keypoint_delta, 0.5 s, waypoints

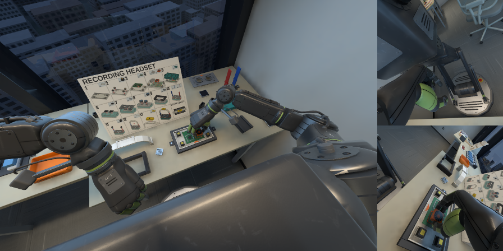R 50 567 320, 0 100 0, -93 0 -36, 26, tips 16 26 124, 24 67 125, 6 67 125, -10 42 57, -22 41 52. L -154 410 31, 0 100 0, -63 0 78, 14, tips 15 -26 124, 15 -67 125, 6 -44 74, -10 -40 66, -22 -39 59. Base. Head -20 58. Camera 622, 0 85 53, 100 0 0

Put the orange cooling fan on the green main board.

R498508500486500497513500507t501507498i500496499m500496499r500500500l501499501 L500500500498500504504500497t500501500i500500500m500500500r500500500l500500500 B500500500
